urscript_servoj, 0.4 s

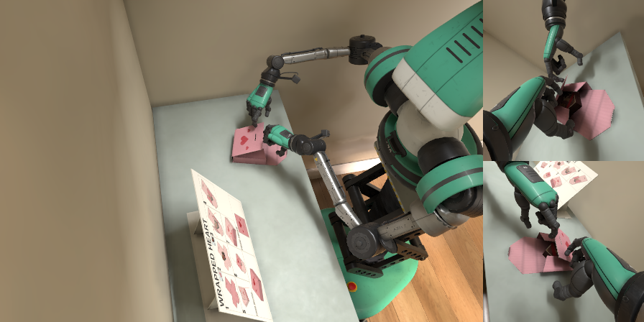R joints -15 62 17 105 101 -61 -47, 415 -359 83, 3 20 -98, 70 69 16, 42, tips 15 8 117, 15 85 118, 6 44 74, -10 40 66, -21 39 59. L joints 41 2 -72 97 7 -51 21, 400 -247 79, 34 -23 -91, -43 82 -37, 41, tips 15 -8 117, 15 -85 118, 6 -44 75, -10 -40 66, -21 -39 59. Torso joints 272. Base. Camera 667 625 1263, -10 -56 -82, -99 17 0
servoj([-0.2688, 1.0831, 0.3032, 1.8265, 1.7604, -1.0693, -0.8226]) # right
rq_move(144) # right
set_thumb([0.015, 0.008, 0.117]) # right
set_index([0.015, 0.085, 0.118]) # right
set_middle([0.006, 0.044, 0.074]) # right
set_ring([-0.010, 0.040, 0.066]) # right
set_little([-0.021, 0.039, 0.059]) # right
servoj([0.7219, 0.0413, -1.2502, 1.6976, 0.1210, -0.8971, 0.3663]) # left
rq_move(146) # left
set_thumb([0.015, -0.008, 0.117]) # left
set_index([0.015, -0.085, 0.118]) # left
set_middle([0.006, -0.044, 0.075]) # left
set_ring([-0.010, -0.040, 0.066]) # left
set_little([-0.021, -0.039, 0.059]) # left
set_torso([0.272])
set_base([0.000, 0.000, 0.0000])

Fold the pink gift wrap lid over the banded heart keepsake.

servoj([-0.2518, 1.0553, 0.2692, 1.7856, 1.7874, -1.0790, -0.8647]) # right
set_index([0.015, 0.085, 0.117]) # right
set_little([-0.022, 0.039, 0.058]) # right
servoj([0.4740, 0.0035, -1.1286, 1.6858, -0.2621, -0.7945, 0.6842]) # left
rq_move(145) # left
set_thumb([0.016, -0.008, 0.117]) # left
set_middle([0.006, -0.044, 0.074]) # left
set_ring([-0.011, -0.040, 0.066]) # left
set_little([-0.021, -0.039, 0.060]) # left
set_base([0.000, 0.000, -0.0002])
